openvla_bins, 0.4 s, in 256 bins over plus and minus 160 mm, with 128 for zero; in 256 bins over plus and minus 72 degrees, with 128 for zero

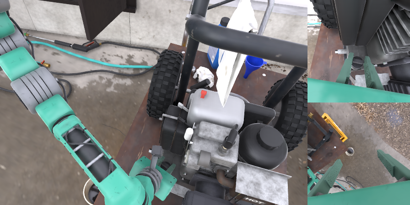R -234 304 416, -5 57 82, -65 61 -46, 104. L 43 185 715, 40 -10 91, 81 50 -30, 29. Base. Camera 1447, 5 -57 -82

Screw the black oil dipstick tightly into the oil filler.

128 128 128 128 128 128 255 130 130 127 126 151 161 0 128 128 128
